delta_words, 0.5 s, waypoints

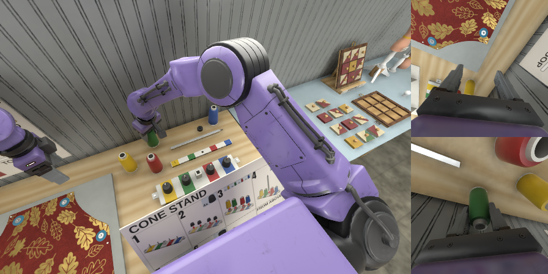R -232 554 418, -21 97 15, -57 0 -82, 43. L -441 464 217, 0 100 0, -64 0 77, 72. Base. Head -25 54. Camera 635, 0 81 59, 100 0 0

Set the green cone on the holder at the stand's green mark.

R right 47 up 77 near 52 ccw 18 close 10 L right 0 B500500500
